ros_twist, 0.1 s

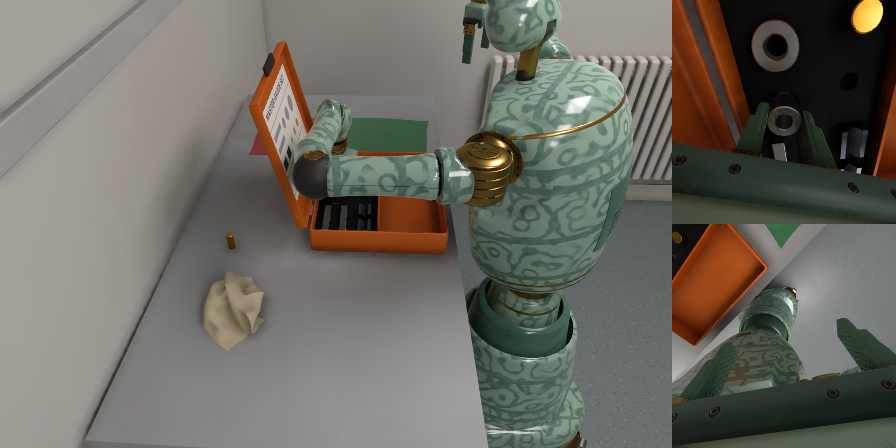R 294 -187 367, 0 0 -100, 0 -100 0, 110. L 502 153 66, 0 0 -100, -99 -16 0, 33. Base. Camera -151 1086 861, 45 -64 -62, -83 -56 -2

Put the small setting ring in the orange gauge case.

right_twist: {linear: {x: 0.000, y: 0.000, z: 0.000}, angular: {x: 0.00, y: 0.00, z: 0.00}}
right_gripper: {position: 0.110}
left_twist: {linear: {x: -0.003, y: -0.002, z: -0.004}, angular: {x: 0.00, y: 0.00, z: 0.00}}
left_gripper: {position: 0.023}
cmd_vel: {linear: {x: 0.000, y: 0.000}, angular: {z: 0.00}}
